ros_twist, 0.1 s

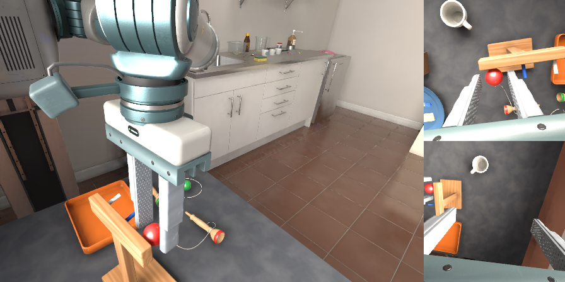R 732 -136 383, 0 0 -100, 0 -100 0, 128. L 732 67 196, 1 -7 -100, -100 -8 0, 44. Camera 932 -38 456, -61 62 -49, 69 72 4

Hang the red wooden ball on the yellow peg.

right_twist: {linear: {x: 0.000, y: 0.000, z: 0.000}, angular: {x: 0.00, y: 0.00, z: 0.00}}
right_gripper: {position: 0.128}
left_twist: {linear: {x: -0.012, y: 0.075, z: 0.152}, angular: {x: 0.00, y: 0.00, z: 0.00}}
left_gripper: {position: 0.044}
